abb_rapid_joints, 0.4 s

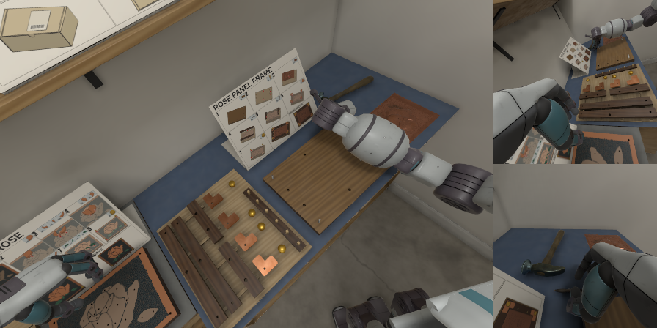R joints 55 5 -41 86 -22 -108 123, 791 -52 827, 45 3 -89, 7 -100 0, 8, tips 24 38 133, 26 78 135, 8 54 93. L joints 102 120 -83 96 128 -71 -65, 320 772 1109, 0 0 -100, -82 57 0, 36, tips 21 -30 153, 30 -87 154, 6 -86 154. Torso joints 491. Base. Camera 186 352 1607, 54 1 -84, -24 -96 -16
T_ROB_R: MoveAbsJ [54.6,4.7,-41.4,86.0,-21.6,-108.3,122.8], vmax, fine, tool0;
T_ROB_R: g_MoveTo 8.1;
T_ROB_R: Set_thumb [24.2,37.8,133.0];
T_ROB_R: Set_index [26.4,78.3,134.8];
T_ROB_R: Set_middle [8.4,54.3,92.6];
T_ROB_L: MoveAbsJ [102.5,120.5,-82.7,96.1,127.6,-70.8,-64.6], vmax, fine, tool0;
T_ROB_L: g_MoveTo 35.9;
T_ROB_L: Set_thumb [21.1,-30.0,153.4];
T_ROB_L: Set_index [29.9,-86.6,154.2];
T_ROB_L: Set_middle [6.0,-86.0,154.4];
Set_torso [490.6];
Set_base [0.0,0.0,0.0];

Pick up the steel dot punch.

T_ROB_R: MoveAbsJ [54.8,4.5,-41.3,85.5,-21.3,-108.7,122.3], vmax, fine, tool0;
T_ROB_R: g_MoveTo 7.6;
T_ROB_R: Set_thumb [24.2,37.9,133.0];
T_ROB_R: Set_index [26.5,78.7,134.7];
T_ROB_R: Set_middle [8.4,54.3,92.5];
T_ROB_L: MoveAbsJ [102.5,120.5,-82.7,96.2,127.6,-70.7,-64.6], vmax, fine, tool0;
T_ROB_L: Set_thumb [21.3,-29.9,152.7];
T_ROB_L: Set_middle [6.1,-86.2,154.4];
Set_base [-0.1,0.0,0.0];
